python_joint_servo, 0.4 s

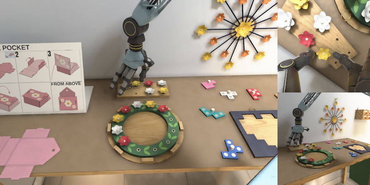R joints 15 55 23 92 -28 39 -78, 786 23 44, 0 3 -100, -17 99 3, 54, tips 0 -40 176, 30 125 157, 0 37 178, -30 124 157. Torso joints 500. Camera 162 425 593, 64 -43 -64, -56 -83 -1
arm.servo_j([0.256, 0.961, 0.404, 1.602, -0.487, 0.679, -1.365])
arm.gripper.move(0.054)
arm.move_thumb(0.000, -0.040, 0.176)
arm.move_index(0.030, 0.125, 0.157)
arm.move_middle(0.000, 0.037, 0.178)
arm.move_ring(-0.030, 0.124, 0.157)
torso.move(0.500)

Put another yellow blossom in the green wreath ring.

arm.servo_j([0.255, 0.962, 0.403, 1.604, -0.489, 0.676, -1.363])
arm.gripper.move(0.045)
arm.move_thumb(0.000, -0.035, 0.176)
arm.move_middle(0.000, 0.032, 0.178)
